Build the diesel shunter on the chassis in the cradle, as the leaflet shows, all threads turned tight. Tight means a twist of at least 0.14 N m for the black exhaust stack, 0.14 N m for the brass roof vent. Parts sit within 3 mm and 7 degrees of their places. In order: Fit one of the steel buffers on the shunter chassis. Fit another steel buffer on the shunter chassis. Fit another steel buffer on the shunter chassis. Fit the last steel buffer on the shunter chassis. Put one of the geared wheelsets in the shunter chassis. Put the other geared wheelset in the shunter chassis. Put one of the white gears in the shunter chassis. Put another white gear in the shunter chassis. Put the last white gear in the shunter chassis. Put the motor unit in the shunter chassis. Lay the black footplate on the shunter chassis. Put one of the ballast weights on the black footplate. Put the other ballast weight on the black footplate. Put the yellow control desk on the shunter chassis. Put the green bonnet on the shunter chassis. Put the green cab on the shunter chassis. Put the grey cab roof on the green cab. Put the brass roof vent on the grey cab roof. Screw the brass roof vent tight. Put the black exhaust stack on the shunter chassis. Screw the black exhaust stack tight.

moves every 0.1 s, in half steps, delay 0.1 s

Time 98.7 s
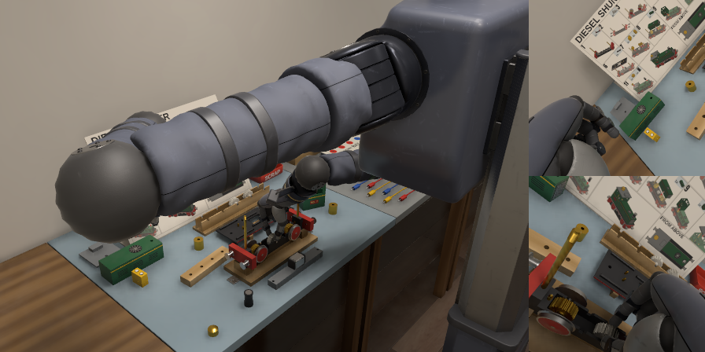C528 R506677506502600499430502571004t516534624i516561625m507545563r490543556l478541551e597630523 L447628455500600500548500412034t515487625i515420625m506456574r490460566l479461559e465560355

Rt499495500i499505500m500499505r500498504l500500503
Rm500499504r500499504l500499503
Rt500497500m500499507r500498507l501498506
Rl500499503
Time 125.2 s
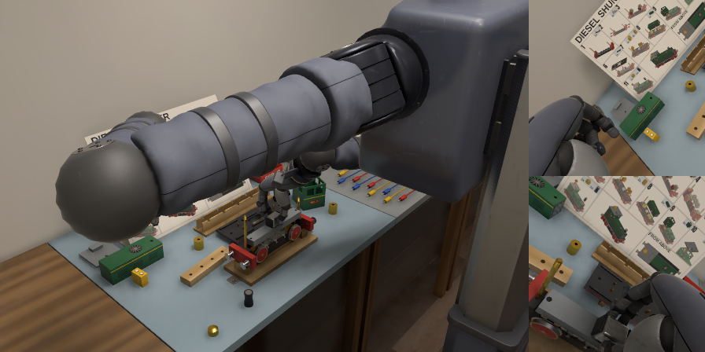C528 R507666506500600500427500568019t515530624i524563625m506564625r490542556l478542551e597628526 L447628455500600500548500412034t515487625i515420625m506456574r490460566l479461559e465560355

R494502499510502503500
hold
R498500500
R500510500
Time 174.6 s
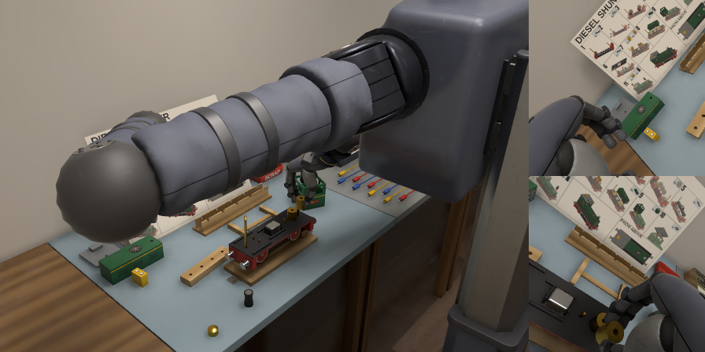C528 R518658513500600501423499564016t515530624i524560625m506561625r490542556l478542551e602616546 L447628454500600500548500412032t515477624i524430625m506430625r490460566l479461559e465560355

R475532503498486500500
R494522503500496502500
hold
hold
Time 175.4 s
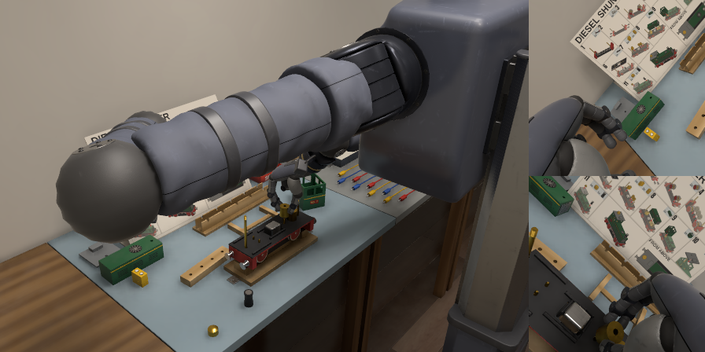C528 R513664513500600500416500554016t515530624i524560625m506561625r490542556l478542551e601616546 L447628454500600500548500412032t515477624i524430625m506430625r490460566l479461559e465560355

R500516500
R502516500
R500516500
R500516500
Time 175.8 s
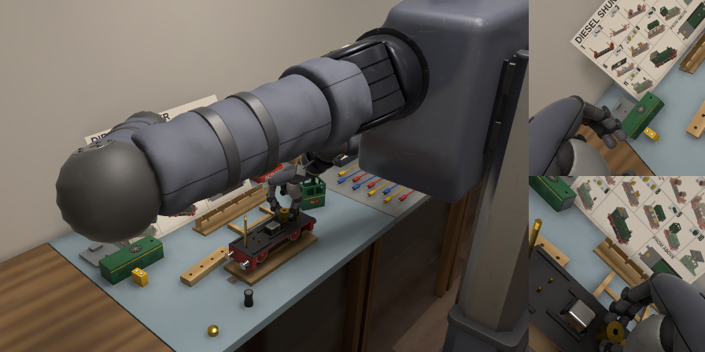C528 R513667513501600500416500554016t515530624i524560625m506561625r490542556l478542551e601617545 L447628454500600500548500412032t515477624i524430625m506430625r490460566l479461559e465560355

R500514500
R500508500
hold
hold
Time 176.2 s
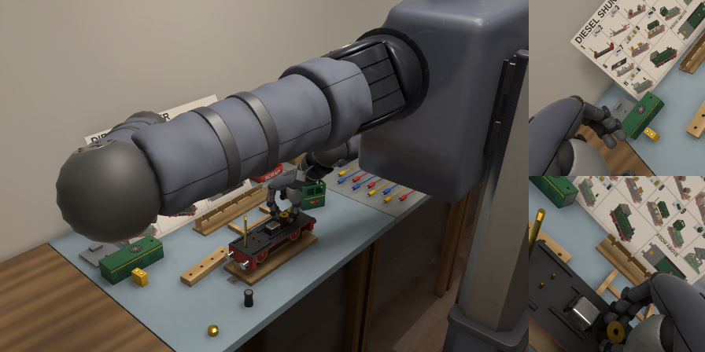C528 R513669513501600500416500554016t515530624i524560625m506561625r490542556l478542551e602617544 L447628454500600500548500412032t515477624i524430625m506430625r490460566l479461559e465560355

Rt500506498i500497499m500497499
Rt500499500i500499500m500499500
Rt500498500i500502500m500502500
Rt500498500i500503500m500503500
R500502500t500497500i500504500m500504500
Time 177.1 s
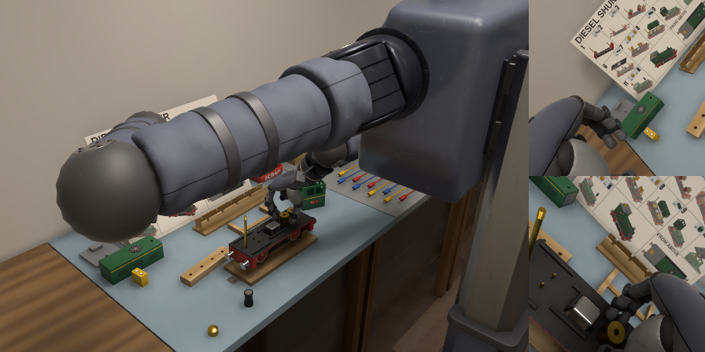C528 R513670513501600500416500554031t515523624i524569625m506569625r490540558l479539553e602617544 L447628454500600500548500412032t515477624i524430625m506430625r490460566l479461559e465560355

Ri500501500r500500503l500500502
R500490500r500500502l500500502 L498508504500504500500t500499500
R500470500r500500502 L495520511500514502500
R507450511r500500502e499482522 L487536523497528506500
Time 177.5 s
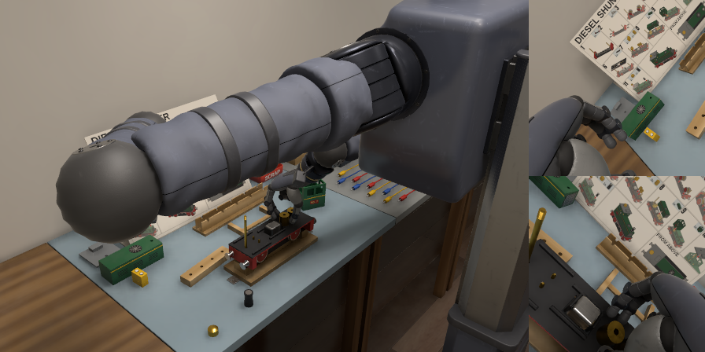C528 R513668513501600500416500554032t515523624i524570625m506570625r490540563l478539557e601617544 L447629455499600500545500411032t515477624i524430625m506430625r490460566l479461559e464561356

R517436526500496500500r500500502l500500502e512468536 L482554534497542508500
R531434546500494500500r500500502e535456544 L477566542497552508500
R545440566500494500500r500500502e559442549 L475574545499558510500
R554448577500492500500e575430551 L475576545501560512500
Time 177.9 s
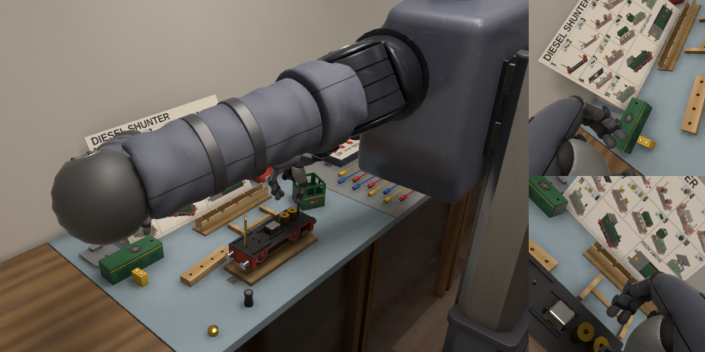C528 R518654521500600501415500552032t515523624i524570625m506570625r490540565l478539559e609607554 L442642462494600499513500401031t515476624i524430625m506430625r490460566l479461559e458568366

R553452581500492500500l501500501 L475574543503560512500
R551452580498492500500 L473574541503558512500
R549454578498492500500 L471576541503558512500
R549456580500492500500 L473576541505556511500
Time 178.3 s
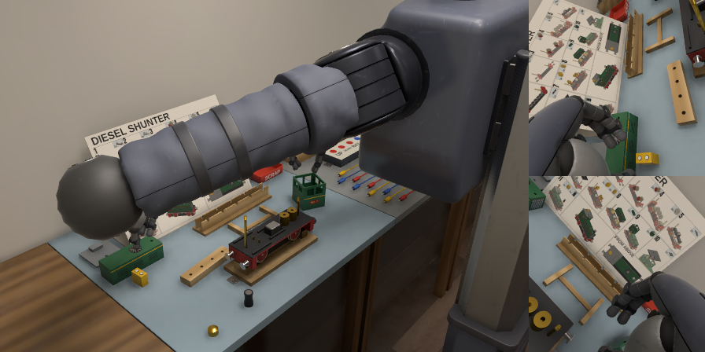C528 R529644539500600500411500547032t515523624i524570625m506570625r490540566l479539560e627590562 L436659472486599504469500405031t515476624i524430625m506430625r490460566l479461559e454579382

R551454582500490500500 L478574536505550509500e503558577
R551454582500490500500 L483568526505538509500e506548567
R549456578500492500500 L490554513503520506500
R544460569500494500500 L498538500
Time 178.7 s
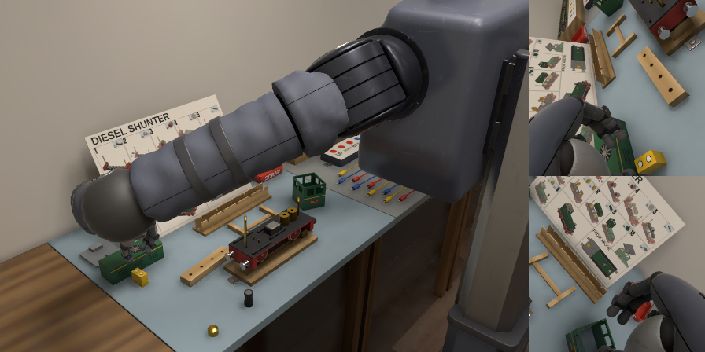C528 R540634557500600500408500540032t515523624i524570625m506570625r490540566l479539560e643570562 L431674480484598513440500420031t515476624i524430625m506430625r490460566l479461559e455590396

R532468552500496500500 L498516498
R520480533498496500500 L498504498500500500500
hold
R502500504500500500500 L500500500
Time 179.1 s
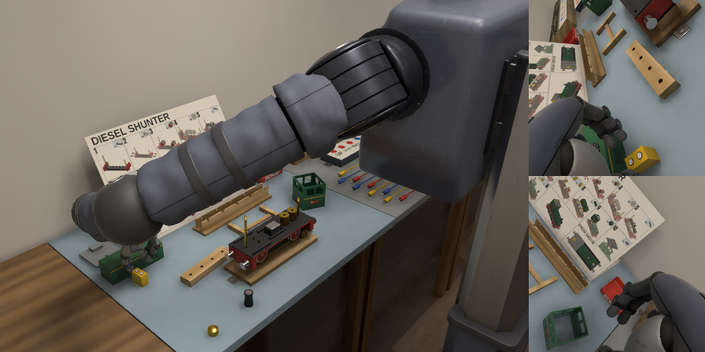C528 R546628567500600500407500537032t515523624i524570625m506570625r490540566l479539560e648563560 L431678479484598513439500421031t515476624i524430625m506430625r490460566l479461559e456592397

hold
hold
hold
hold
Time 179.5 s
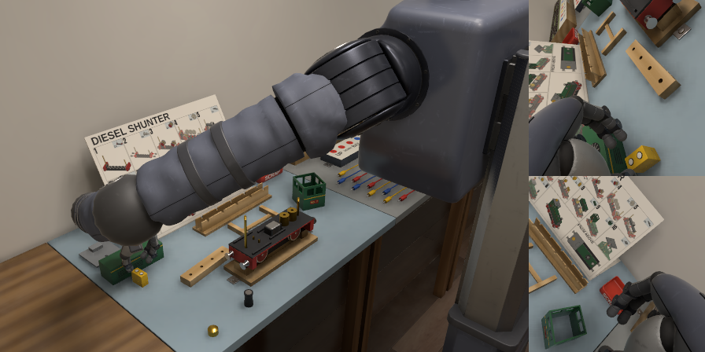C528 R546628567500600500407500537032t515523624i524570625m506570625r490540566l479539560e648563560 L431678480484598513439500421031t515476624i524430625m506430625r490460566l479461559e456592397

R500500498
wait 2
L498510500
L498520502
R500502500 L500528502
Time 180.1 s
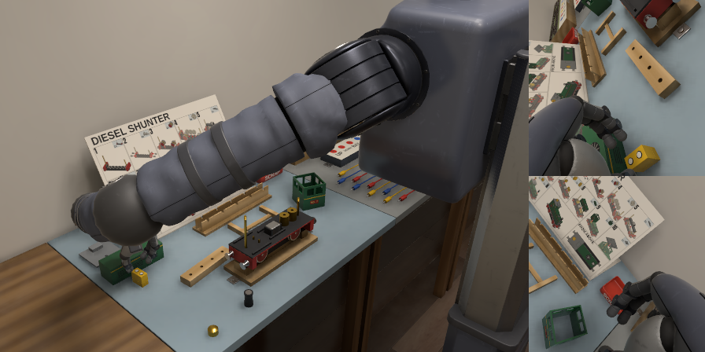C528 R546628567500600500407500537032t515523624i524570625m506570625r490540566l479539560e648563560 L431679479484598513439500421031t515476624i524430625m506430625r490460566l479461559e457593398

L500530502
R500500500 L500530500
L500524500
hold
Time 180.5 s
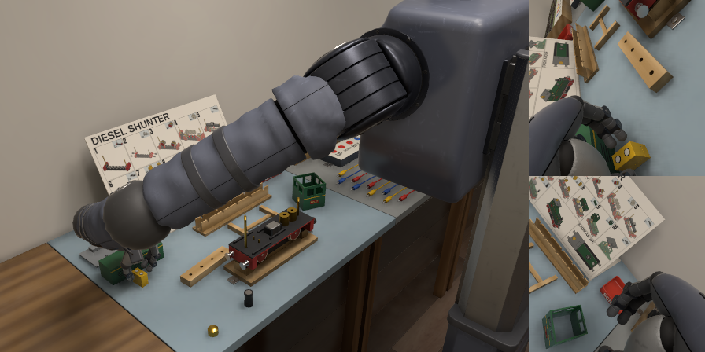C528 R546628567500600500407500537032t515523624i524570625m506570625r490540566l479539560e648563560 L431686480484598513439500421031t515476624i524430625m506430625r490460566l479461559e459597401

hold
L500500500
Lt500495500i500504500m500504500
hold
Lt500495500i500504500m500504500
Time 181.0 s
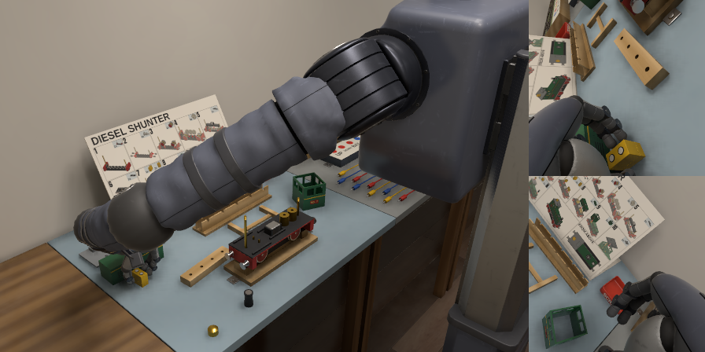C528 R546628567500600500407500537032t515523624i524570625m506570625r490540566l479539560e648563560 L431687480484598513439500421027t515474624i524432625m506432625r490460566l479461559e459597401

Lt500496500i500504500m500504500
Lt500496500i500504500m500504500
Lt499496500i500504500m500504500
Lt499496500i500505500m500504500
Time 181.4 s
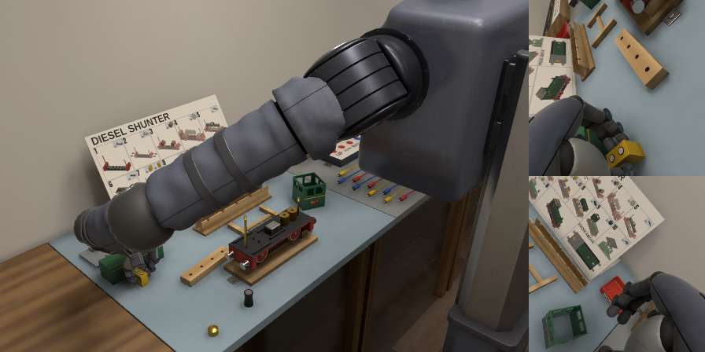C528 R546628567500600500407500537032t515523624i524570625m506570625r490540566l479539560e648563560 L431687480484598513439500421017t516469625i524437625m506437625r490460566l479461559e459597401

Lt499500500i500505500m500499500
Lt500497499i500501500m500501500
Lt501492498i499501499m500503499r500500499l500500499
Lt502487496i499503498m500505498r500500497l500500497
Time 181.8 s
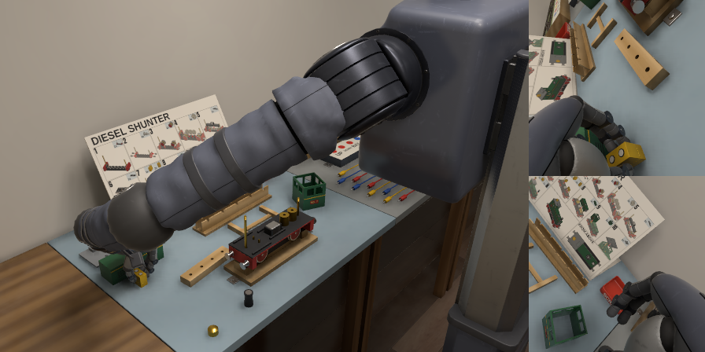C528 R546628567500600500407500537032t515523624i524570625m506570625r490540566l479539560e648563560 L431687480484598513439500421016t514469625i524439626m506437625r490460566l479461559e459597401

Lt502487496i499505498m500505498l501500497
Lm500506498r500500497
Lt501489497i499506498r500500497l501499497
hold
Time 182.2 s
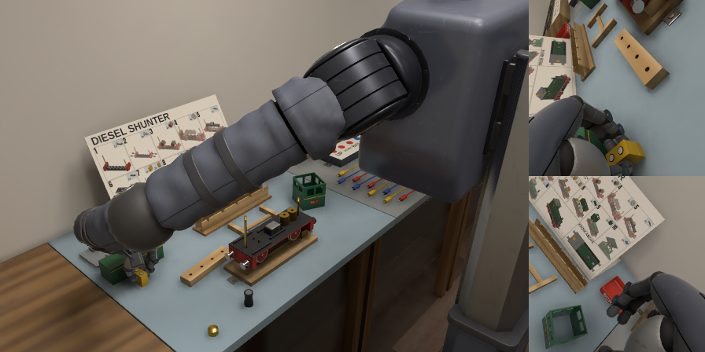C528 R546628567500600500407500537032t515523624i524570625m506570625r490540566l479539560e648563560 L431687480484598513439500421013t515466624i524438625m507438625r491460562l479461556e459597401

Lr500500497l500500498
Lr499500497l500500498
L500494500
L500484500
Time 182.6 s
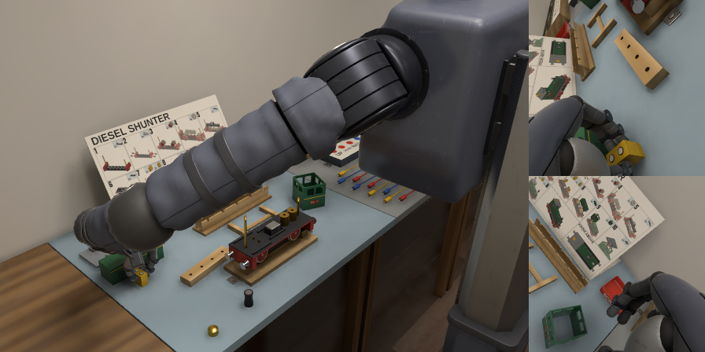C528 R546628567500600500407500537032t515523624i524570625m506570625r490540566l479539560e648563560 L431687480484598513439500421014t515467624i524438625m507438625r490460559l479461553e459597401

L502476498500502500500r500499498l500499499
L509472493500504500500
L518480484500508500500
L531494473500514500500r500498499l500499499e497486471
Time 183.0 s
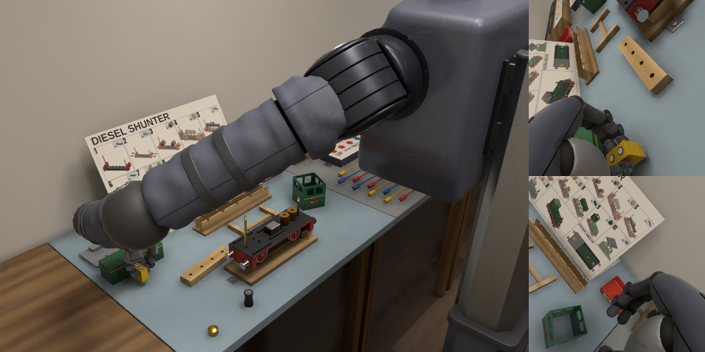C528 R546628567500600500407500537032t515523624i524570625m506570625r490540566l479539560e648563560 L432681479484598513437500422014t515467624i524438625m507438625r490459557l479460552e457594397

L531508475500514500500
L514518487
L504524496
L500524500
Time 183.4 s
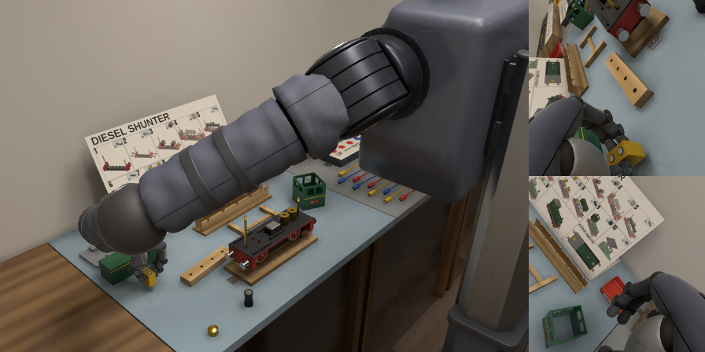C528 R546628567500600500407500537032t515523624i524570625m506570625r490540566l479539560e648563560 L437684475485598514432500427014t515467624i524438625m507438625r490458556l478459551e458595395

L500516502
L500506500
hold
hold
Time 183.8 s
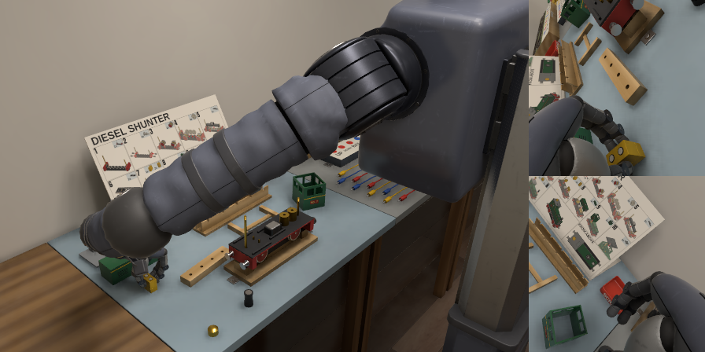C528 R546628567500600500407500537032t515523624i524570625m506570625r490540566l479539560e648563560 L437687475485598514432500427014t515467624i524438625m507438625r490458556l478459551e459596396

hold
Lt501494499i500503500m499503499
Lt500499500i500501500m500501500
Lt500501500i500499500m500498500
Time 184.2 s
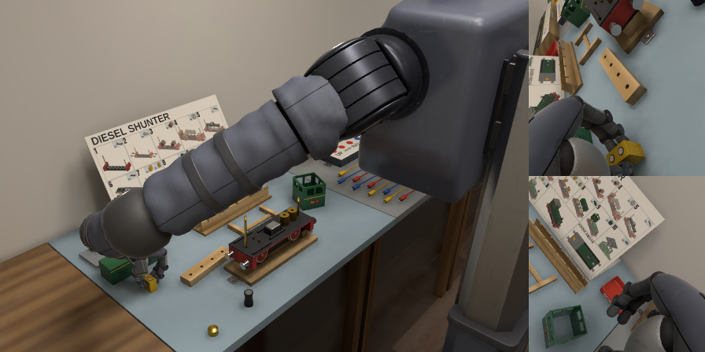C528 R546628567500600500407500537032t515523624i524570625m506570625r490540566l479539560e648563560 L437687475485598514432500427015t515468625i524438626m506438626r490458556l478459551e459596396

Lt500502500i500497500m500497500
Lt500503500i500496500m500496500
Lt500506500i500494500m500495500r500501502l500501501
Li500497500r500503503l501503503
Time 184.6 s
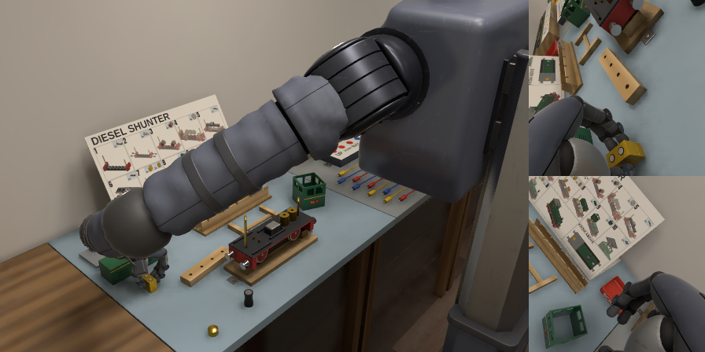C528 R546628567500600500407500537032t515523624i524570625m506570625r490540566l479539560e648563560 L437687475485598514432500427023t515471625i524434625m507434626r490458556l478459551e459596396

Lr500502506l501502505
Ll500501503
Lr500500503l500500502
L500490500i500499500r500500502l500500502
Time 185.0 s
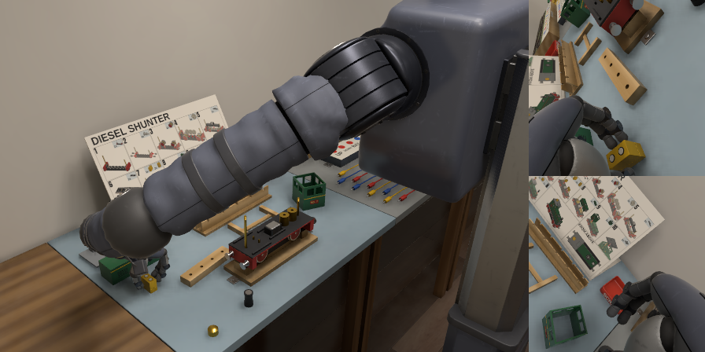C528 R546628567500600500407500537032t515523624i524570625m506570625r490540566l479539560e648563560 L437687475485598514432500427028t515475625i524432625m507431626r490460562l478461556e459596396

L500470500r500500502
L498456496500492502500r500500502
L495452489504478504500r500500502l501500502
L493460487506472505500r500500502
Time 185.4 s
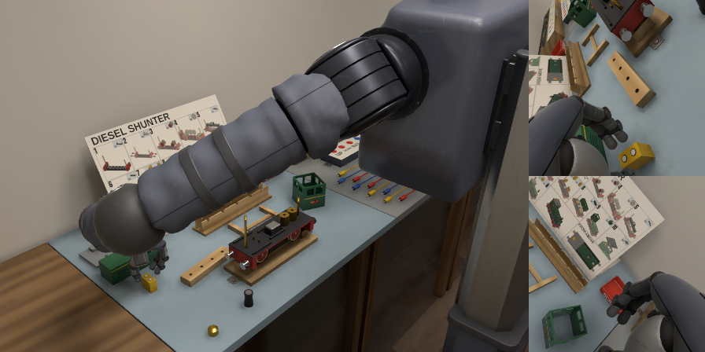C528 R546628567500600500407500537032t515523624i524570625m506570625r490540566l479539560e648563560 L436678474482597514438500422028t515475625i524431625m507431626r490460564l479461558e457591389

L495478487506472505500e496472463
L497492492504480504500l500500501
L498498498502490502500
hold
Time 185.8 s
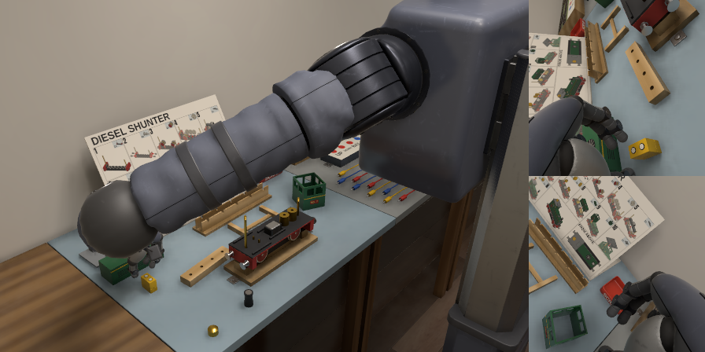C528 R546628567500600500407500537032t515523624i524570625m506570625r490540566l479539560e648563560 L435675472477596514450500413028t515475625i524431625m507431626r490460566l479461559e457587384

hold
L500500498
hold
hold
Lt500504500i499495501m499504498
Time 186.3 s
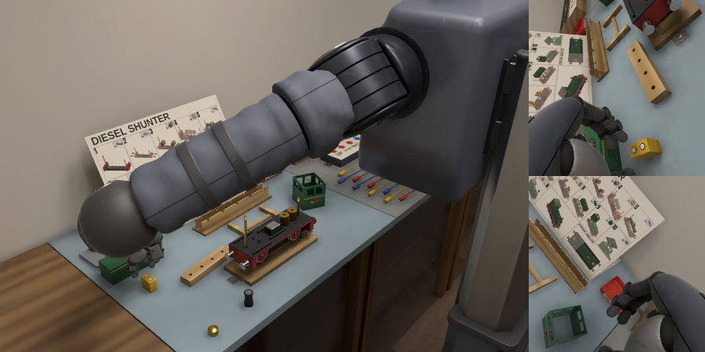C528 R546628567500600500407500537032t515523624i524570625m506570625r490540566l479539560e648563560 L435675472477596514450500413028t515475625i524431625m507431626r490460566l479461559e457587384

Lt500515502i497482503m498517486
Lt500527501i495472501m499524468
Lt501528499i496470497m500519458
Lt500523496i494481495m501508466
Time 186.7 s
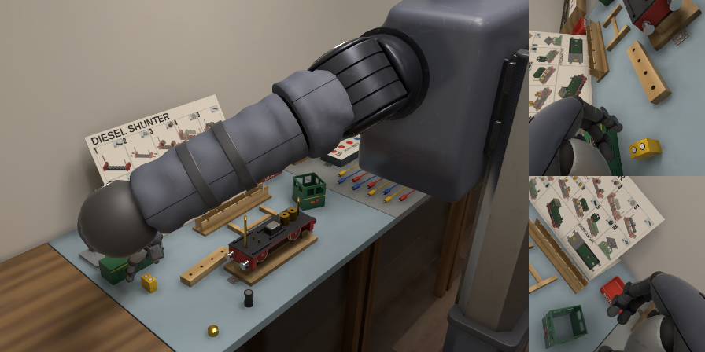C528 R546628567500600500407500537032t515523624i524570625m506570625r490540566l479539560e648563560 L435675472477596514450500413055t515499626i520403627m505456594r490460566l479461559e457587384

Lm501502484
Lm501501494
Lm500500497
Lm500499497
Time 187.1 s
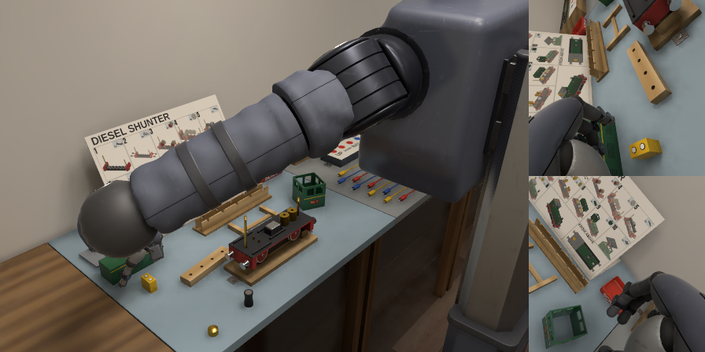C528 R546628567500600500407500537032t515523624i524570625m506570625r490540566l479539560e648563560 L435675472477596514450500413069t515512623i516399625m506457575r490460566l479461559e457587384

hold
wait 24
L500498500500490502500t500490501i499503500
L502496502501480506500t500482501i499511500
L502494502503476506500t500484501i500510500
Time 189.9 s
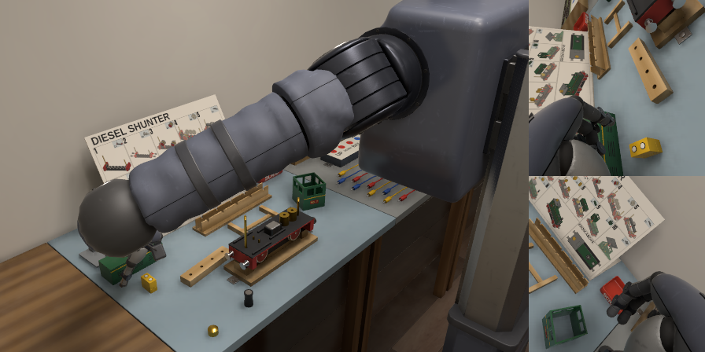C528 R546628567500600500407500537032t515523624i524570625m506570625r490540566l479539560e648563560 L435675472474596512457499410058t515503624i515404627m506456574r490460566l479461559e456585383

L504496502503476506500t500486501
L504496502501476506500t500487500i500508499e499494494
L506496505502474504500t500495500i500511500
L506496505501472506500t500497500i500511500e527540477
